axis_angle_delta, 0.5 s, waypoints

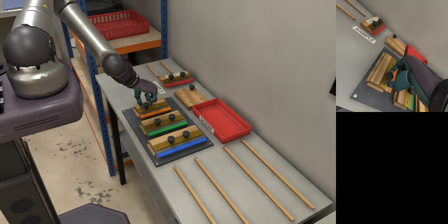R 408 102 907, 0 0 -100, 100 0 0, 13, tips 13 26 125, 15 63 126, 7 45 70, -10 41 62, -21 41 56. Base. Camera 76 -731 1552, 36 71 -61, 89 -46 0

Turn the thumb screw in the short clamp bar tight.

position: 0.0 0.1 0.0; rotation: 0.48 0.58 -0.66 0.1; gripper: 1.1; thumb: -1.4 0.3 0.0; index: 1.5 -0.1 0.0; middle: 0.0 0.0 -0.1; ring: 0.0 0.0 0.0; little: 0.0 0.0 0.0
base: 0.0 0.0 0.0
